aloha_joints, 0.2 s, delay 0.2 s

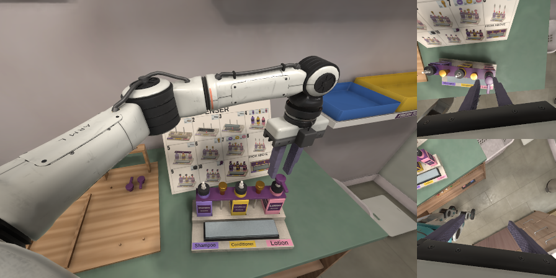R joints 17 114 9 113 -57 104 -154, 297 -412 389, 0 0 -100, 0 -100 0, 128. L joints 91 5 -83 64 88 -97 101, 534 7 218, 0 0 -100, 67 -74 0, 37. Torso joints 408. Base. Head 26 38. Camera 148 37 590, 71 35 -62, 44 -90 0
[1.589, 0.093, -1.444, 1.113, 1.528, -1.693, 1.759, 0.29, 0.301, 1.997, 0.165, 1.976, -0.987, 1.817, -2.693, 1.00, 0.408, 0.000, 0.000, 0.000, 0.453, 0.663]

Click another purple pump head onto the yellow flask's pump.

[1.604, 0.411, -1.430, 1.460, 1.585, -1.732, 1.768, 0.29, 0.299, 1.999, 0.167, 1.974, -0.985, 1.817, -2.693, 1.00, 0.407, 0.000, 0.000, 0.000, 0.452, 0.663]
